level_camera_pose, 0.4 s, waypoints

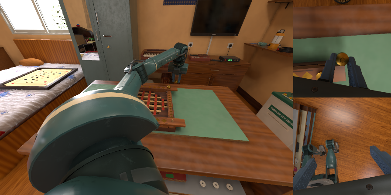R 427 88 -257, 0 100 0, 41 0 -91, 110. L 199 331 677, 9 97 22, 92 0 -38, 24. Base. Head 66 35. Camera 1229, 0 57 82, 100 0 0
R607522186500600500541500409110 L550583419509597522592500462024 B500500500 E500500

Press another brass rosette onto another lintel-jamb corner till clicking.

L545578397518597515567499426014
